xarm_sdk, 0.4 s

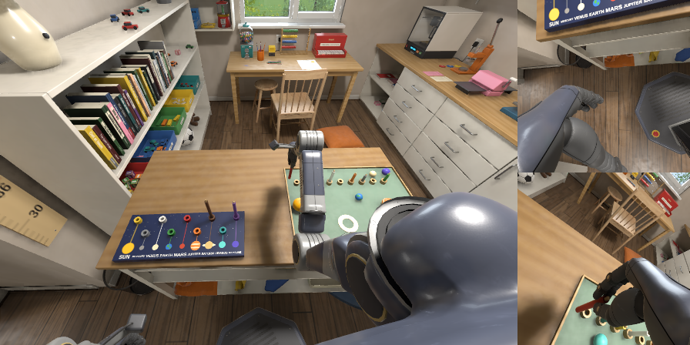R 539 -407 164, 0 0 -100, 88 -48 0, 4, tips 15 38 125, 24 55 126, 7 58 126, -10 42 61, -21 41 55. L 187 213 136, -52 -9 -85, -84 -14 53, 96, tips 15 12 123, 21 -106 124, 4 -106 125, -13 -107 122, -28 -104 102. Base. Head -26 48. Camera 103 -36 729, 60 -30 -74, -45 -90 0
right.set_servo_cartesian([538.6, -406.7, 164.4, 179.8, 0.2, 61.4])
right.set_gripper_position(31)
right.move_thumb(15.2, 37.9, 124.7)
right.move_index(24.0, 54.7, 125.8)
right.move_middle(6.6, 58.3, 125.8)
right.move_ring(-9.9, 41.5, 60.6)
right.move_little(-21.5, 40.6, 55.2)
left.set_servo_cartesian([187.3, 213.2, 135.7, 148.0, -0.1, -80.1])
left.set_gripper_position(850)
left.move_thumb(15.0, 12.0, 123.1)
left.move_index(21.1, -105.7, 124.2)
left.move_middle(4.0, -106.2, 125.3)
left.move_ring(-12.5, -106.9, 121.5)
left.move_little(-28.1, -104.4, 102.2)
base.move(0.0, 0.0, 0.0)
head.move(-26.4, 48.0)

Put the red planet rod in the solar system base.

right.set_servo_cartesian([544.4, -307.3, 168.5, 179.8, 0.3, 71.6])
right.set_gripper_position(0)
right.move_thumb(16.0, 44.5, 122.9)
right.move_index(23.1, 51.2, 124.7)
right.move_middle(6.5, 54.8, 124.5)
right.move_ring(-10.0, 41.7, 60.3)
right.move_little(-21.2, 40.6, 55.2)
left.set_servo_cartesian([187.3, 213.5, 135.7, 148.0, -0.1, -80.1])
head.move(-26.4, 47.9)
